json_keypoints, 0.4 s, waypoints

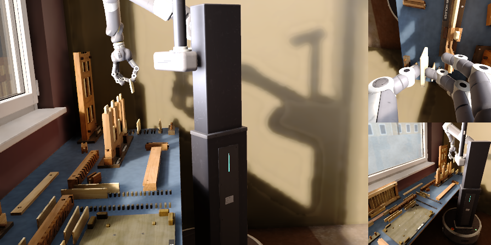R 528 130 352, -9 -16 -98, 53 83 -18, 5, tips 0 -29 175, 30 32 178, 0 -1 170, -30 32 179. Base. Camera -1325 981 529, 82 -53 -21, -55 -83 -4
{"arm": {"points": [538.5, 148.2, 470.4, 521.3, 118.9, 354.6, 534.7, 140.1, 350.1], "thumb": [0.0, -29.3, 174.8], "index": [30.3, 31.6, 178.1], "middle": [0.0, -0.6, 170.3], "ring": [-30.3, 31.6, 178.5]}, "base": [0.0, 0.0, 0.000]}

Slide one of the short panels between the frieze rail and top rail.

{"arm": {"points": [553.8, 216.3, 482.4, 535.4, 187.9, 366.8, 545.9, 204.4, 362.8], "thumb": [0.0, -25.5, 173.6], "index": [30.3, 31.8, 178.1], "middle": [0.0, -2.4, 169.6], "ring": [-30.3, 31.7, 178.5]}}
